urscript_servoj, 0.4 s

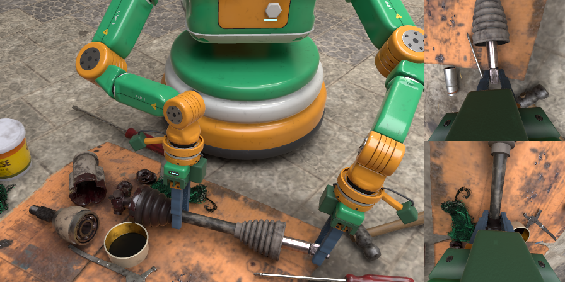R joints 41 33 -63 100 39 -90 -16, 375 -145 41, 18 -8 -98, 93 -31 19, 28. L joints 65 21 -82 51 83 -63 -81, 456 106 38, 7 -23 -97, -94 30 -15, 22. Torso joints 54. Camera 860 -92 655, -75 1 -66, 2 100 0
servoj([0.7128, 0.5775, -1.0912, 1.7408, 0.6856, -1.5722, -0.2852]) # right
rq_move(167) # right
servoj([1.1274, 0.3695, -1.4397, 0.8972, 1.4439, -1.1031, -1.4160]) # left
rq_move(185) # left
set_torso([0.054])

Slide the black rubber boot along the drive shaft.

servoj([0.7516, 0.4542, -1.1097, 1.6617, 0.6609, -1.5891, -0.2624]) # right
rq_move(255) # right
servoj([1.1279, 0.3688, -1.4399, 0.9080, 1.4437, -1.1008, -1.4062]) # left
rq_move(255) # left
